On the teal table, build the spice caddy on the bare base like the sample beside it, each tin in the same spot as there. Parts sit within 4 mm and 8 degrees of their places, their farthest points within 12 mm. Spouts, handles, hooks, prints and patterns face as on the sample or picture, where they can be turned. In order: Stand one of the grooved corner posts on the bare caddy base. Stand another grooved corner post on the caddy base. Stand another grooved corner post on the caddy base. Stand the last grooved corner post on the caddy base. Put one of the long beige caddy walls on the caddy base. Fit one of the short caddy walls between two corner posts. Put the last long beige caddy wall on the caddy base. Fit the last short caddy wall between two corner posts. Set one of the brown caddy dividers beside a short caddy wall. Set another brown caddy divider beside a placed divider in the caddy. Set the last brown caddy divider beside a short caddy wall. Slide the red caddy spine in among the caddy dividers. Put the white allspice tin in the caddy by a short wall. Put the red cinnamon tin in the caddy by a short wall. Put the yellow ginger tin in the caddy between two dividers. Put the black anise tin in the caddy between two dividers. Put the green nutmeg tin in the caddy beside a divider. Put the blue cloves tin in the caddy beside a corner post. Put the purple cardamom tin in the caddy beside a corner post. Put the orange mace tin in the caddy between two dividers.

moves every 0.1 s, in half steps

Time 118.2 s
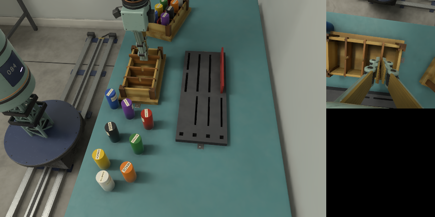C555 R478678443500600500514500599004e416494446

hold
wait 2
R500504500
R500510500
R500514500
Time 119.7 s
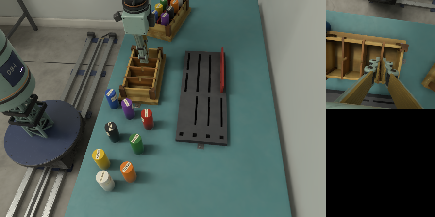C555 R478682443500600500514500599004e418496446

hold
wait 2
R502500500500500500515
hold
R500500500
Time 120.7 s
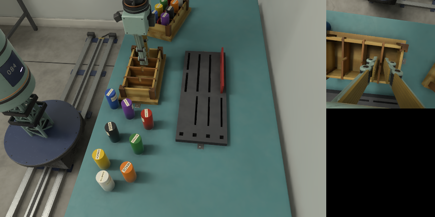C555 R478682443500600500514500599021e418496446

R500468500
R500448500
R508440500500504500500
R524448498500514500500
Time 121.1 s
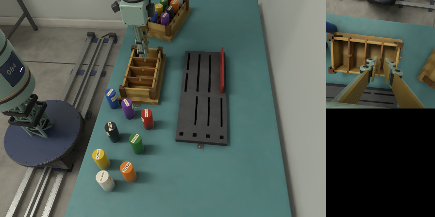C555 R479671443501600500517500599021e412490446

R544464496500524502506
R560484492500532502500
R568496492500536500500
R570504494500538500500
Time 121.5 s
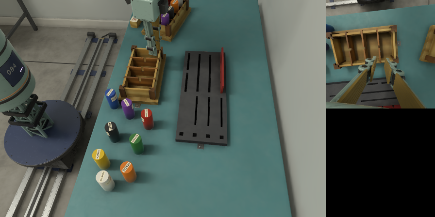C555 R492668442500600500540500592027e415493446

R570506494500538500500
R570508492500538498500
R570508492499538496500
R570508492499538496500
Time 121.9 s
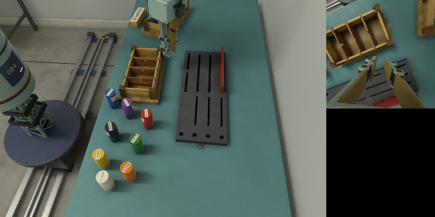C555 R507669440499600500564501577027e423501445

R570506494499538496500
R569506494499538496500
R569508494499538496500
R570508492499538496500
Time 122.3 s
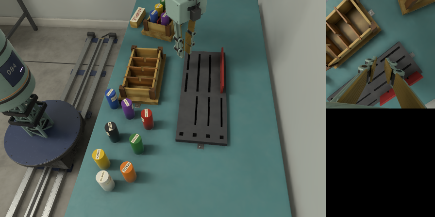C555 R522670439499600500583501555027e430510444

R570506492499538496500
R568508492501536496500
R569508494501536496500
R570508492499538496500
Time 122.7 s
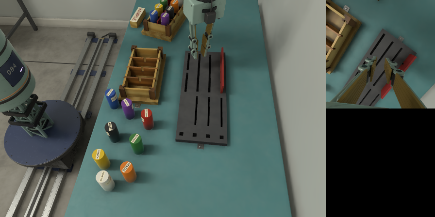C555 R537672438499600500595501530027e438521443

R570508494499538496500
R570508494499538496500
R568508492499536496500
R564506493499534496500
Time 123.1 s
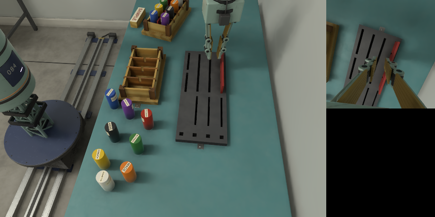C555 R551673436499600500600501502027e445535443

R556506493499530496500
R540504497499522496500
R526504498499514496500
R512502499
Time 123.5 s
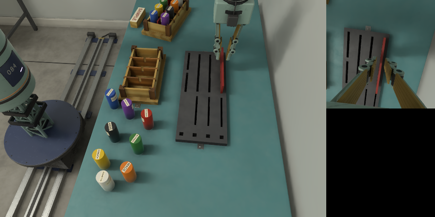C555 R559674436499600500599501487027e450545443

hold
R500500500
hold
R500502500
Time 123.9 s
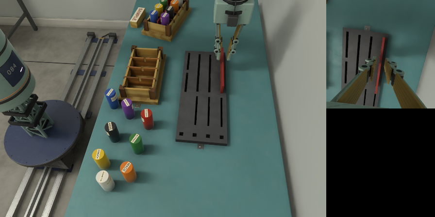C555 R559674436500600500599500487027e450545443

R502510500
R501520498
R501534498
R500540500
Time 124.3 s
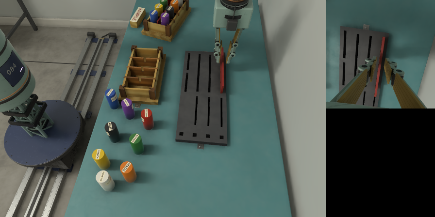C555 R560679435500600500599500487027e451547443

R500536500
R500522500
R500506500
hold
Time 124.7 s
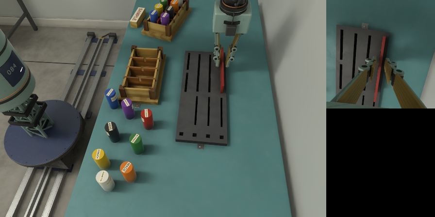C555 R559683435500600500599500487027e452550442

R500500500
R500500500500500500473
hold
hold
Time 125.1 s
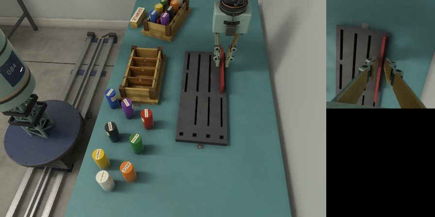C555 R559683435500600499599500487019e452550442

hold
hold
hold
hold
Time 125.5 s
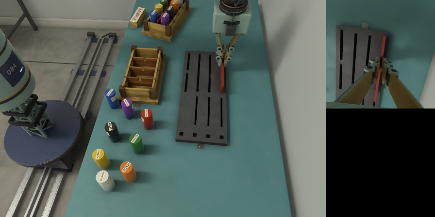C555 R559683435500600500599500487006e452550442

hold
hold
hold
R500486500
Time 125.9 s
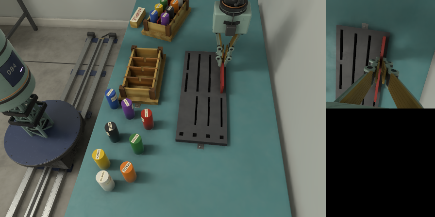C555 R559683435500600500599500487006e452550442

R500470500
R496450499
R487444499
R459446501
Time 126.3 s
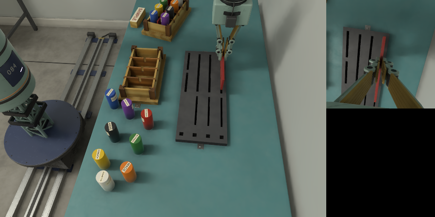C555 R557673435501600499599499487006e449543443

R429456502
R406468501
R396476502
R391484501
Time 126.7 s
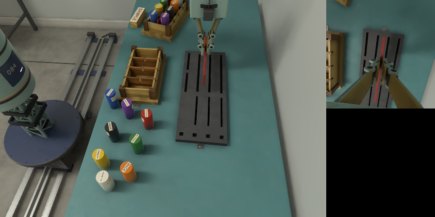C555 R537667436503600499599497487006e437521443

R391486501
R393488500
R392488503
R392490503
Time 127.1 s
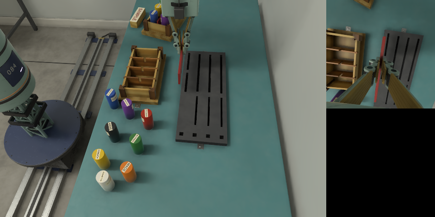C555 R514664436503600499599497487006e425504443

R391488501
R393488500
R393488500
R398492501
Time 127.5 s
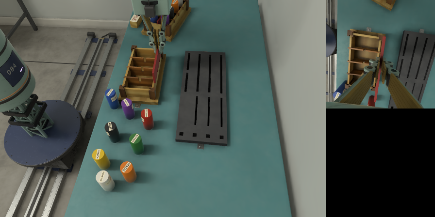C555 R491662436503600499599497487006e412490443

R406498501
R428510500
R451522501
R478528501
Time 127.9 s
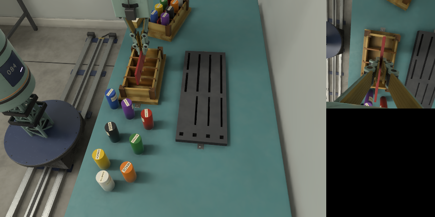C555 R478664436501600500599498487006e406485443

R494524499
R500514500
hold
hold
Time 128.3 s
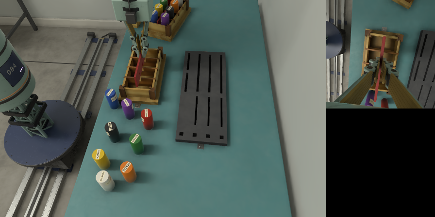C555 R477667436500600500599500487006e408487442

hold
hold
R500502500
hold
R500506500
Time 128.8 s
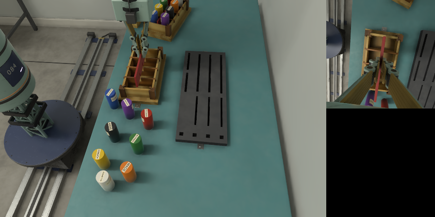C555 R477667436500600500599500487006e408487442

R500510500
R500512500
R500512500
R500510500
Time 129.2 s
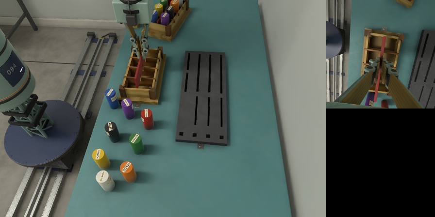C555 R477669436500600500599500487006e410488442

R500512500
R500512500
R500514500
R500514500
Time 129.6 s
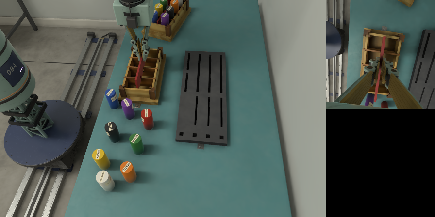C555 R477672436500600500599500487006e411489442

R500514500
R500512498
R500512500
R500512500
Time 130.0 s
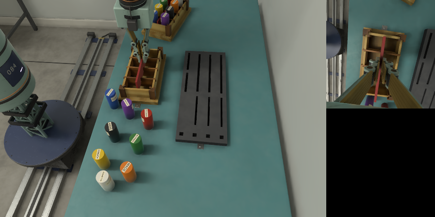C555 R477674436500600500599500487006e413491442

R500512500
R500508500
hold
R500502500
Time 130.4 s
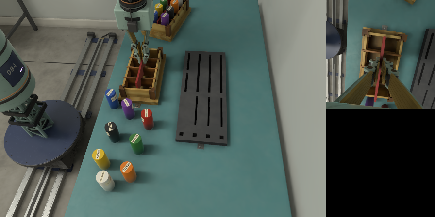C555 R477676436500600499599500487006e413492442

hold
hold
R502508500500500500500
R502516500
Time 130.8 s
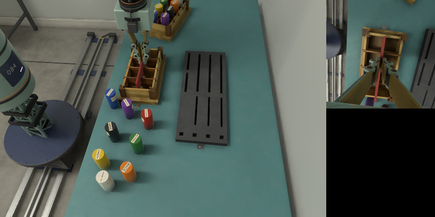C555 R477676436500600500599500487006e414492442

R500518500
R500516500
R500514500
R500514500
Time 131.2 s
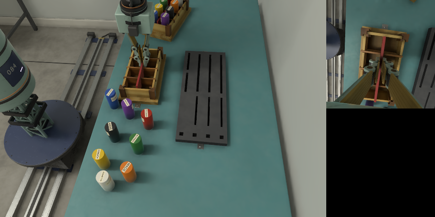C555 R477680436500600500599500487006e416494442

R500512500
R500514500
R502516500
hold
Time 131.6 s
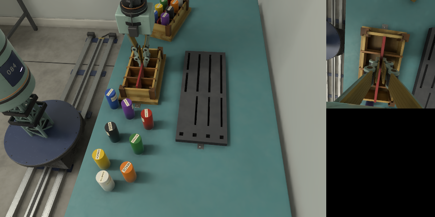C555 R477680436500600500599500487006e416495441

R500512500
R500506500500500500517
R500504500
hold
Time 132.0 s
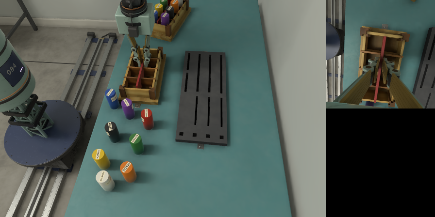C555 R477680436500600500599500487018e416495441

hold
hold
hold
hold
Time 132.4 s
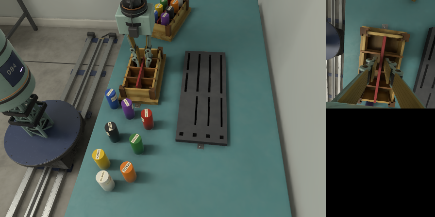C555 R477680436500600500599500487023e416495441

R500484500
R500468500
R500448500
R499440496500502500500
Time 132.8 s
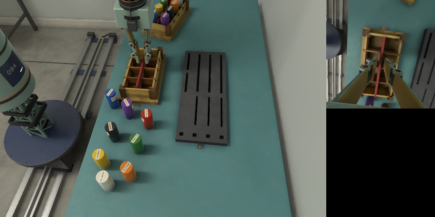C555 R477673436501600500599499487023e412491442

R495444477500508500500
R489456451500518500536
R486478423500528502500
R480490406500534502500
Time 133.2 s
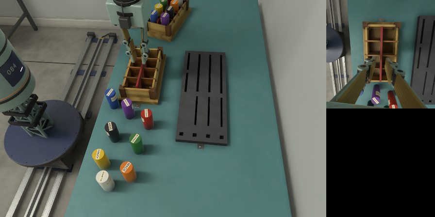C555 R475664424501600500596499472038e406485436

R478500398500538502500
R478502398498538500500
R478504398498538500500
R479506400498538500500
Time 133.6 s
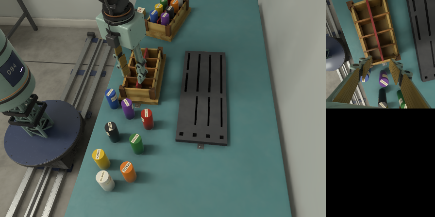C555 R471665402501600501584500446059e403485423

R478506398498538500500
R479504400496536501500
R479504400496536501500
R481504400496538501500
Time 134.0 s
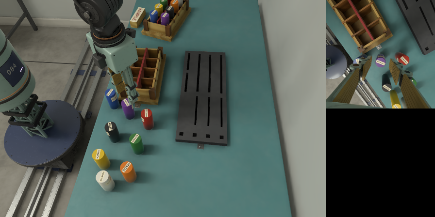C555 R466666381501600501566501425059e400487410

R480504398496538501500
R478504398496538501500
R478504398496538501500
R478506398496538501500
